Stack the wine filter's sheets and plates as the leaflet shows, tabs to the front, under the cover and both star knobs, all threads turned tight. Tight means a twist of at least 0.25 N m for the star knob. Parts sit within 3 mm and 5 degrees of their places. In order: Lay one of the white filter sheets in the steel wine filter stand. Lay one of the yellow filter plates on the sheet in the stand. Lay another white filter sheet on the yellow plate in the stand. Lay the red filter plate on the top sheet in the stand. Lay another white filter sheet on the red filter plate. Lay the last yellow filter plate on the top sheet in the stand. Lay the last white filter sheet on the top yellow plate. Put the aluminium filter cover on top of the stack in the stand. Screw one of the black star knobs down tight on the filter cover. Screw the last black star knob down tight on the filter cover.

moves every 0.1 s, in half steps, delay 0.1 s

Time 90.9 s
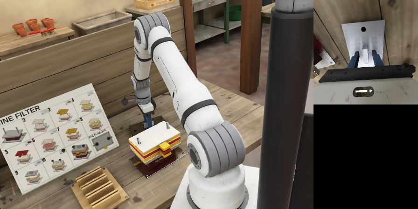C531 R466688518500600500464500593040e489562460

hold
R500500500
hold
hold
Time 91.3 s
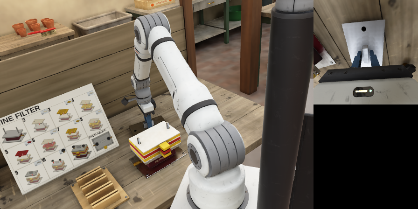C531 R466688518500600500464500593020e489561460

hold
R500496500
R499482498
R500460496500498500500
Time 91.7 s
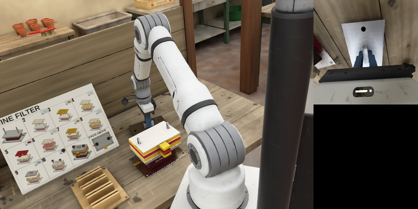C531 R466688518500600500464500593016e489561460

R497430481502496499500
R495408464503494501500
R493402449503492501500
R494404442501492502500
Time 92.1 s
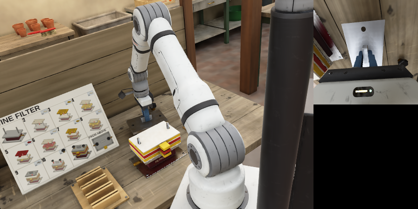C531 R465675513500600501461499592016e490553454

R493410436501490502500
R491412432501488502500
R489420424503488501500
R489428420500486500500
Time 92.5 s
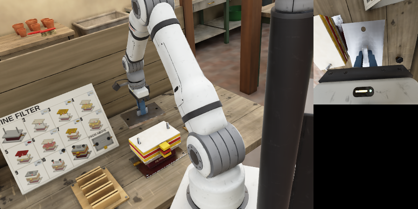C531 R463657500499600502455497589016e493538439

R490444417497486499500
R490460422496486497500
R493478440496488497500
R494488460497492499500
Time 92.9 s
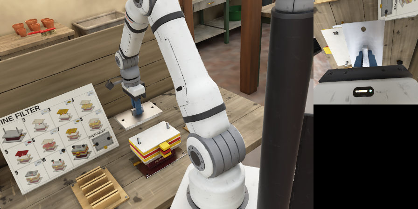C531 R461648484500600501446499584016e496528425

R500494482
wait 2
R500496500
hold
R506496494
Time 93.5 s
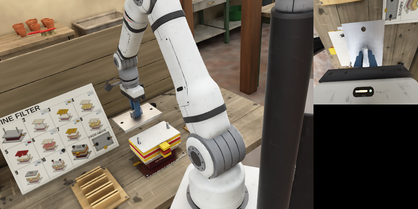C531 R461647481500600500444500583016e496526422

R515498485
R531500470
R551502450
R561506440497498499500
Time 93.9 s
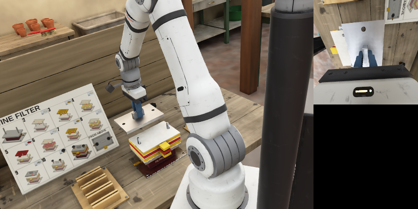C531 R463648478500600500445500583016e498525420

R559508441
R544512459
R524516478
R510520490
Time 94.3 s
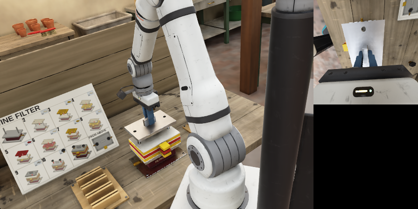C531 R474650467500600500444500583016e503521414

R501522497
R499524498
R500524500
R502522499
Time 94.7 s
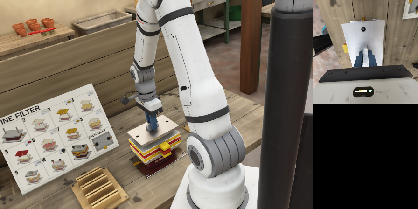C531 R476656466500600499444501583016e502523417

R500516500
R500508500
R500502500
hold
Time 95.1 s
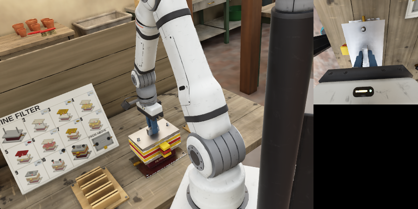C531 R476660466500600500444500583016e500524420

hold
R502502499499500498510
R502502499499500498508
hold
hold
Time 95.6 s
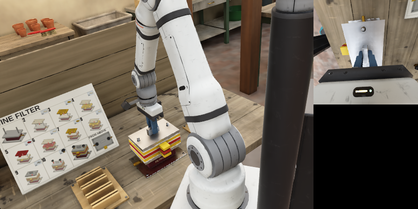C531 R476660466500600500444500583017e500524420

hold
hold
R500488500500500500536
R500468500
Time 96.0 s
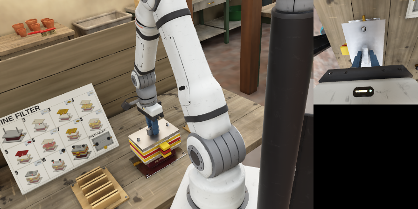C531 R476660466501600500444501583024e500525420

R507446510498500501530
R522434529497498499500
R540446553495500498500
R555472577494504497500
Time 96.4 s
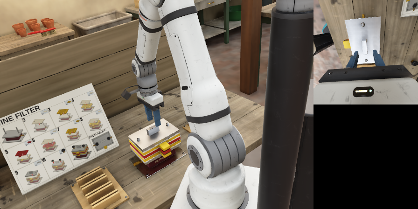C531 R479649470501600499443501582049e504522415

R562498590492508498500
R564512598492510498500
R563520596495510498500
R561524597497510499500
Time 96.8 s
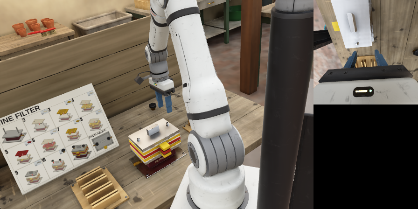C531 R491649488502600493448507585054e507525425

R558528596497508499500
R556530597497508499500
R553534599500506500500
R551536600501504502500
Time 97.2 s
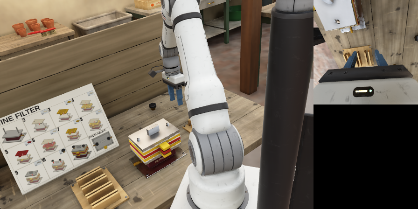C531 R503654507501600490453509588054e511535441

R548538599
R547540600503502501500
R542544600504500500500
R539546602506500499500
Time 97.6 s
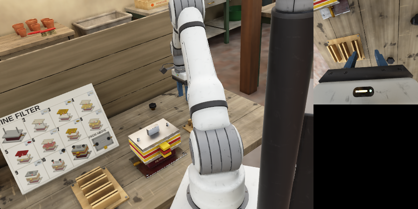C531 R512662528500600491454508589054e516548456

R533548605507498501500
R529550605507496501500
R523550599509494500500
R516548589511494499500
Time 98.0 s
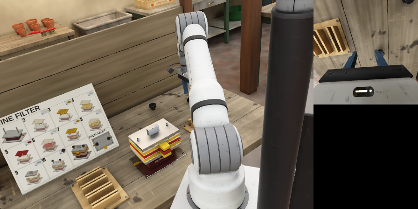C531 R519672548500600494453505588054e520566469

R507538569510496502500
R502526546507496501500
R501514527
hold
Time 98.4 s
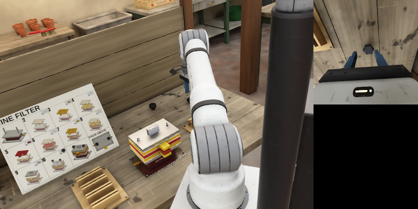C531 R521679561500600499450501587054e521583476

hold
hold
R498502501502506499500
R499508503502514499500
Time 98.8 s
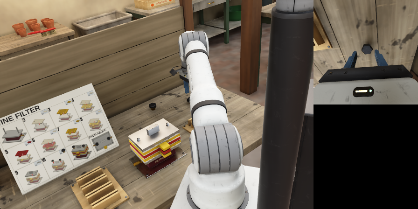C531 R521679561500600500450500587054e521584476

R497514504501524502500
R497522504501532502500
R497530504500528500500
R499538503502518499500
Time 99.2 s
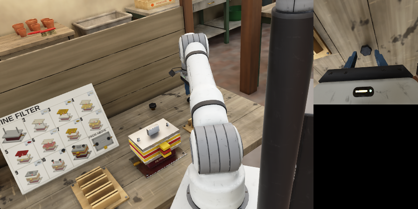C531 R521683562500600500466500594054e521586477

R500538500502508499500
R500530500
R500516500
hold
